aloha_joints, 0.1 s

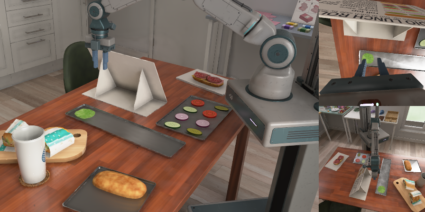R joints 28 56 -3 62 4 63 92, 638 -322 198, 0 1 -100, -84 55 1, 32. Torso joints 557. Base. Camera 700 1059 717, -20 -87 -45, -98 20 5
[0.483, 0.975, -0.060, 1.076, 0.068, 1.098, 1.603, 0.29, 0.557, 0.000, 0.000, 0.000]

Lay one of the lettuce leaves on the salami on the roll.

[0.441, 1.081, -0.090, 1.016, 0.100, 1.051, 1.739, 0.29, 0.557, 0.000, 0.000, 0.000]
